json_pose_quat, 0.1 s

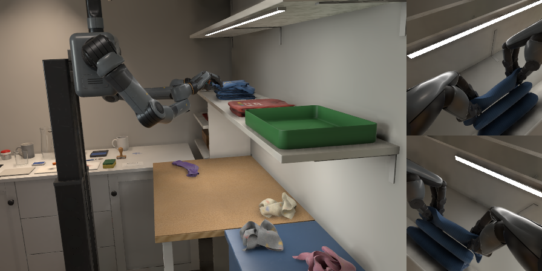R 590 197 1296, 86 29 -41, 39 13 91, 3, tips 16 34 124, 24 53 126, 6 53 126, -13 48 121. L 596 320 1296, 85 -31 -41, -39 15 -91, 6, tips 16 -32 124, 24 -55 126, 6 -54 127, -13 -50 122. Base. Camera 244 -1633 1463, 14 97 -22, 99 -15 -4
{"right": {"position": [0.590, 0.197, 1.296], "rotation": [0.316, 0.493, 0.681, 0.439], "gripper": 0.003, "thumb": [0.016, 0.034, 0.124], "index": [0.024, 0.053, 0.126], "middle": [0.006, 0.053, 0.126], "ring": [-0.013, 0.048, 0.121]}, "left": {"position": [0.596, 0.320, 1.296], "rotation": [0.312, -0.478, 0.692, -0.442], "gripper": 0.006, "thumb": [0.016, -0.032, 0.124], "index": [0.024, -0.055, 0.126], "middle": [0.006, -0.054, 0.127], "ring": [-0.013, -0.050, 0.122]}, "base": [0.000, 0.000, 0.000]}

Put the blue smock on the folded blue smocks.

{"right": {"position": [0.589, 0.197, 1.298], "rotation": [0.320, 0.491, 0.680, 0.441], "gripper": 0.000, "thumb": [0.019, 0.058, 0.114], "index": [0.023, 0.040, 0.120], "middle": [0.006, 0.048, 0.122], "ring": [-0.013, 0.054, 0.122]}, "left": {"position": [0.595, 0.322, 1.296], "rotation": [0.310, -0.479, 0.693, -0.440], "gripper": 0.001, "thumb": [0.019, -0.057, 0.114], "index": [0.023, -0.040, 0.120], "middle": [0.006, -0.048, 0.122], "ring": [-0.013, -0.053, 0.122]}}
